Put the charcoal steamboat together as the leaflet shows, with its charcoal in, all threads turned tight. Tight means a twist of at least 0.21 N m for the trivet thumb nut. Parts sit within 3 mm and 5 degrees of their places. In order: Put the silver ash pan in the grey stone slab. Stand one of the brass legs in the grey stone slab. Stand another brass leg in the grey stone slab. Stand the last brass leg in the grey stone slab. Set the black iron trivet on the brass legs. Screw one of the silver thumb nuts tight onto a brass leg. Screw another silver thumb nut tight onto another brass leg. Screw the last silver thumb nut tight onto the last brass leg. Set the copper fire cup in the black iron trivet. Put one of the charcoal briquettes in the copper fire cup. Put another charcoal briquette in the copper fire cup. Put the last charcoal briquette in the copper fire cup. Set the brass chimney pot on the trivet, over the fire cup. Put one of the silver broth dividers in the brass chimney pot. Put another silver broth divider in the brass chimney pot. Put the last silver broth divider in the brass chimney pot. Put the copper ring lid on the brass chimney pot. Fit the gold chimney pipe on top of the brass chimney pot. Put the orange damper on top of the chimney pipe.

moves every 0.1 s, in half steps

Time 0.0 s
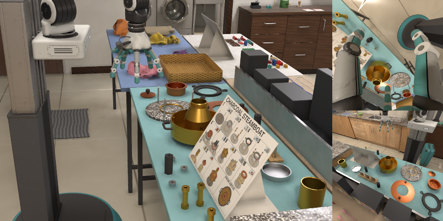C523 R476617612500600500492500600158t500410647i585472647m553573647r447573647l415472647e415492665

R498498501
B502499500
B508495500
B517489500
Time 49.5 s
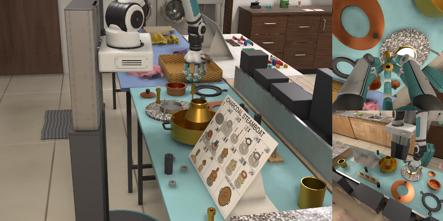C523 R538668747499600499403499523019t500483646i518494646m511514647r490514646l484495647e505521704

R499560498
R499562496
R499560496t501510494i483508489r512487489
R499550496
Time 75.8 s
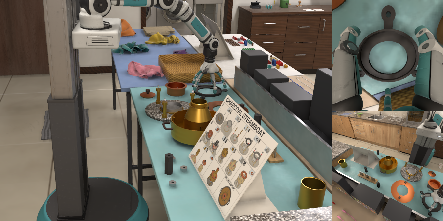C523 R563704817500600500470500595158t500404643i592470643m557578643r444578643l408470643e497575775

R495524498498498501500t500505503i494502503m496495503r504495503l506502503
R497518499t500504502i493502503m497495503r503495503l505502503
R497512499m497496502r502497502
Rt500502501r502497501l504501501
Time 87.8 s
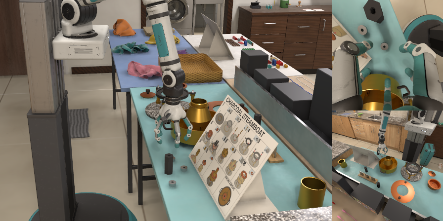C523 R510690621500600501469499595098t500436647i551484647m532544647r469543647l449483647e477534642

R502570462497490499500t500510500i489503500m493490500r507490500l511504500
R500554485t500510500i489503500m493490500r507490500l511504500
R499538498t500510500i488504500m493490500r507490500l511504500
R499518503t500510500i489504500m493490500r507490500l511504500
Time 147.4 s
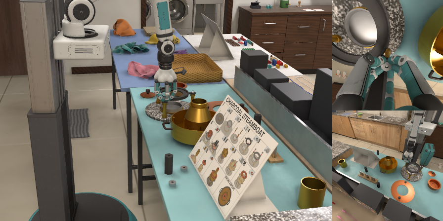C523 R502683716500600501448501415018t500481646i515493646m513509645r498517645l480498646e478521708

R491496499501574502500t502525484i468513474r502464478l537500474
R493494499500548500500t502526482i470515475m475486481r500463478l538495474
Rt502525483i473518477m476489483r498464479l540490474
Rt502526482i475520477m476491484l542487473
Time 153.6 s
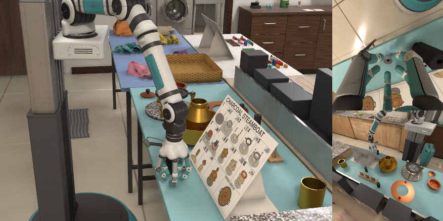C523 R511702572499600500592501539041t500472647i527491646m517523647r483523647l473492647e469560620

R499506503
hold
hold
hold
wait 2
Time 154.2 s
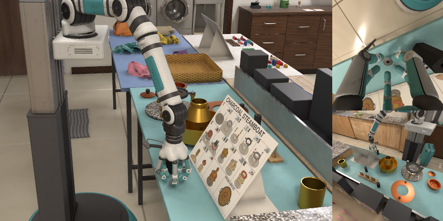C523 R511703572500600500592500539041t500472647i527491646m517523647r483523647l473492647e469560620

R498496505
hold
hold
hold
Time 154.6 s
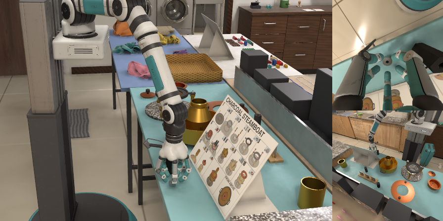C523 R511703573500600500592500539041t500472647i527491646m517523647r483523647l473492647e469560620

R497504503500492500500t500504500i498501501m498498500r502497500l504501500
R497512503502486499500t500506500i497501501m497496500r503496500l505501500
R496520502502490499500i496501500r503496500l506501500
R496522502500496500500t500506500i495502500m497496500r503496500l506502500
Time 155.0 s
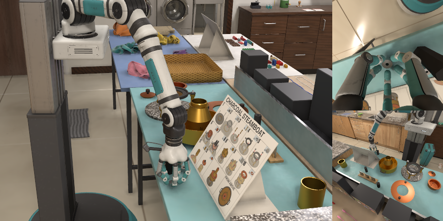C523 R510706573500600501589500545031t500477647i524492647m514520647r486519647l478493647e469562620

R497514503t500506500i495502500m497496500r503496500l506502500
Rt500506500i495502500m497496500r503496500l506502500
R498498501t500506500i495502500m497496500r504495500l506502500
Rt500500499i494502499m500500499r502497499l501500499
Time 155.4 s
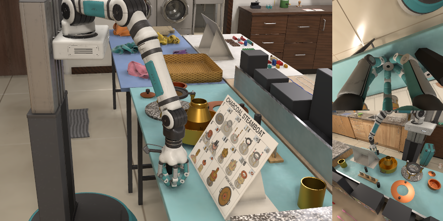C523 R511707573500600500589500545024t500482648i520494647m513518648r488516648l482494648e469564620

Rt500504498i496501498m497496498r503496498l505502497
Rt500507496i492502495m494492495r505493495l510503494
Rt500511495i489504493m492488493r508489493l514505492
Ri488504493m491488493r508489492l514505492
R499494503r508489493l513505493
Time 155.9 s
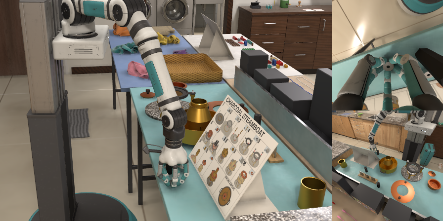C523 R510708573500600500589500545022t500483647i519495646m513517647r489515647l483494647e469564620

R499476503i488503494m491489493
R500452504
R502420514500490500500
R502398532500480500500
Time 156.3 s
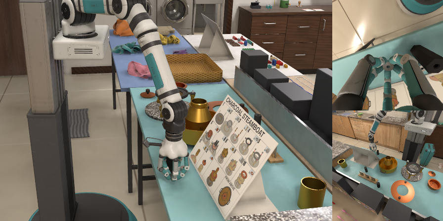C523 R511701573500600500589500546022t500483647i518494646m512517647r489515647l483494647e469555621

R507394558500468500500
R511408584500458500500
R515424604500452500500
R515436613500448500500
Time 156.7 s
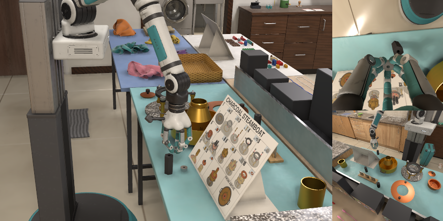C523 R513679590500600499571500570022t500483647i518494646m512517647r489515647l483494647e469534632

R514446618501446502500
R515452619503446501500
R518458620503444501500
R517462623500442500500
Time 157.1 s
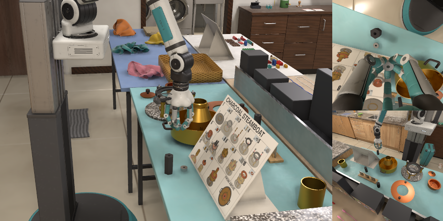C523 R517669615500600500538500593022t500483647i518494646m512517647r489515647l483494647e470521647

R517466625500442500500
R517470625502440499500
R517472625503440501500
R517476625503438501500
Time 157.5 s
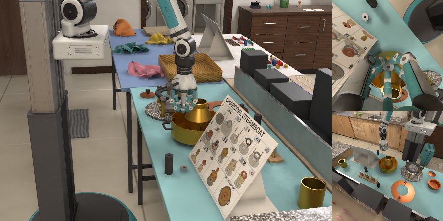C523 R521663639500600499500501600022t500483647i518494646m512517647r489515647l483494647e471513662

R517478625502438499500i488502494m490490493l512506494
R517480625502438499500
R518482627500436500500
R518484627500436500500
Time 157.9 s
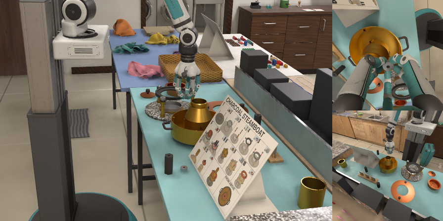C523 R525658669500600499450501586022t500483647i518494646m512517647r489515647l483495647e471510677

R518488627502436499500
R517490625503438501500
R517492625503438501500
R519494624502438499500
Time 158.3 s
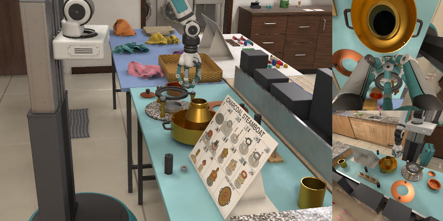C523 R529657696499600499416500554022t500483647i518494646m512517647r489515647l483495647e472510691

R520500626502440499500
R517506625502440499500
R517512625502442499500
R518518620502444499500
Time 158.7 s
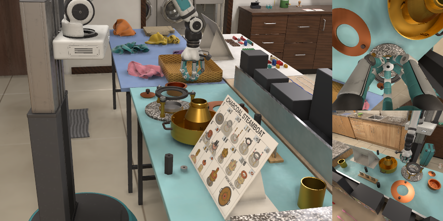C523 R534658724500600499401500512022t500483647i518494646m512517647r489515647l483495647e474515705

R516534612503446501500
R514548600503452501500
R510564570502466499500
R505572537502482499500
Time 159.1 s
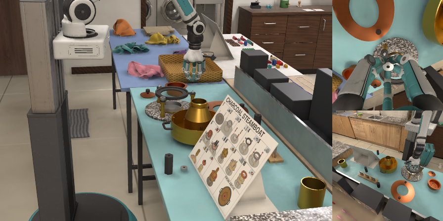C523 R537668745500600499402499478022t500483647i518494646m512517647r489515647l483495647e479526718

R500560511502494499500
R500540500
R498518496
hold
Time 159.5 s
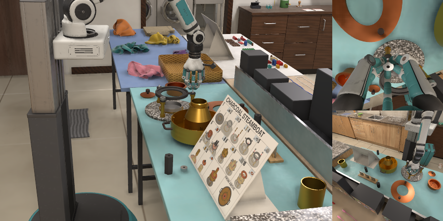C523 R537678747499600500403499475022t500483647i518494646m512517647r489515647l483495647e482533720

hold
hold
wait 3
R498498494
hold
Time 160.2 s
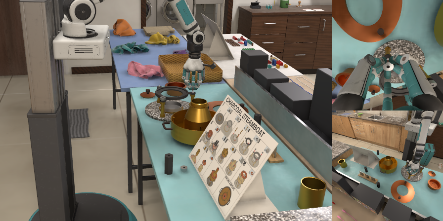C523 R537678746500600500403500476022t500483647i518494646m512517647r489515647l483495647e482533720

hold
hold
R499500498
R499502498
R499504498
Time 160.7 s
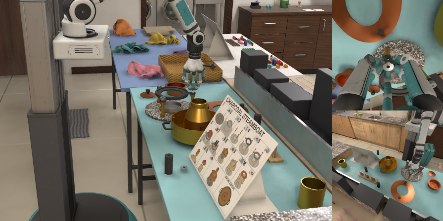C523 R537679746500600500403500476022t500483647i518494646m512517647r489515647l483495647e482534720

R499506498
R499506498
R499506498
R497508499
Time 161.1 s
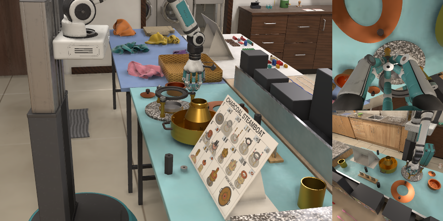C523 R537680746500600500403500476022t500483647i518494646m512517647r489516647l483495647e483535720

R497512497i489503495r508488493l512506493
hold
hold
R498498496
hold
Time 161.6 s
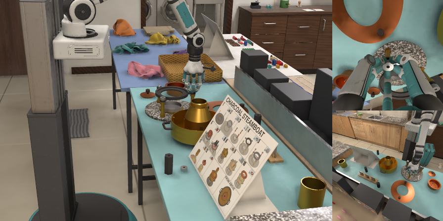C523 R537681747500600500403500475022t500483647i518494646m512517647r488516647l483495647e483536720

hold
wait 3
R498498496500544500500
R498498494500588500500
R498498494500606500500
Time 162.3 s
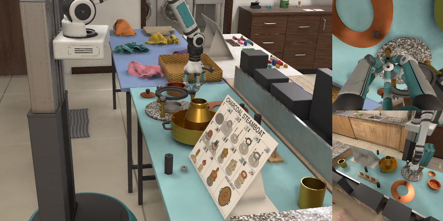C523 R538681746500600500400500506022t500483647i518494646m512517647r488516647l483495647e483536720

R498498494500608500500
R498498496500608500500
R498498496500608500500
R497498497500608500500m490491494r508488492l513506493
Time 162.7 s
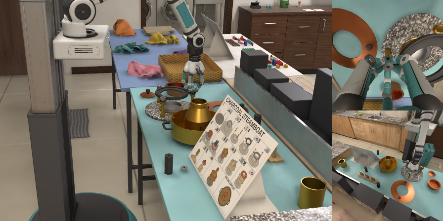C523 R538681746500600500427500568022t500483647i518495646m512517647r489516647l483495647e484536720

R497498497500608500500
R497498497500608500500
R497498497500608500500
R498498496500608500500
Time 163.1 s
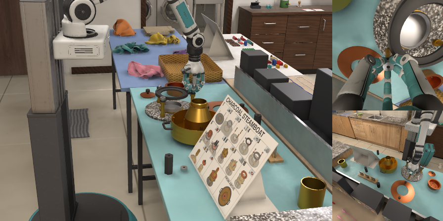C523 R537681746500600500507500600022t500483647i518495646m512517647r489516647l483495647e483535720

R499498498500608500500
R499498498500608500500
R499498498502608499500
R499498498502610499500
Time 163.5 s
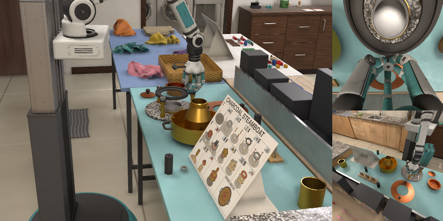C523 R537681746500600500576500565022t500483647i518495647m512517647r489516647l483495647e483535720

R499498498500610500500
R499498498500608500500
R499498498500608500500
R499498498499608498500
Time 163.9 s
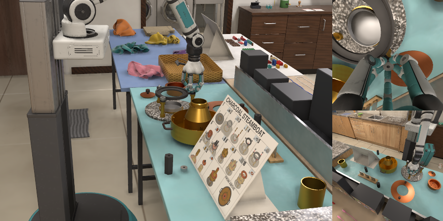C523 R537681746500600500600500501022t500483647i518494647m512517647r489516647l483495647e483535720

R499498498499608498500
R501498497502608499500
R501498497502608499500
R501498497500608500500
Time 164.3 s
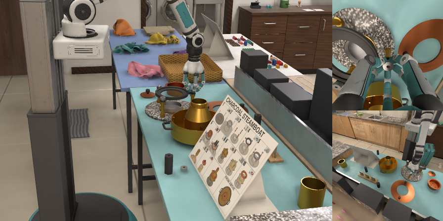C523 R537682746500600500564500423022t500483647i518494647m512517647r489515646l483495647e483535720

R501498497500608500500m490490493
R500498496500610500500
R500498496499610498500
R500498496499608498500
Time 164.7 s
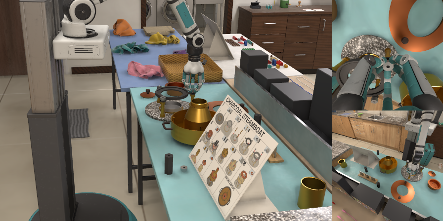C523 R537682747500600500489500401022t500483647i518494647m512517647r489515646l483494647e483536721

R500498496500608500500
R500498496500608500500
R500498496500580500500
R498498496500538500500
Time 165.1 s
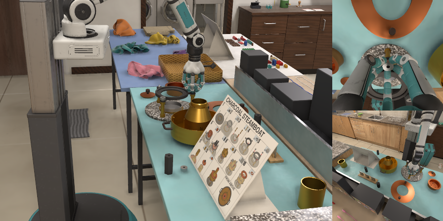C523 R537682747500600500426500432022t500483647i518494647m512517647r488515647l483495647e483536721

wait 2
Rt500507497i493502496m493493496r506492495l509505495
R498496494t500502499i498501499m498498499r502497499l503501499
Rt500499500i501500500m500501500r500501500l499500500
R498494496500492500500
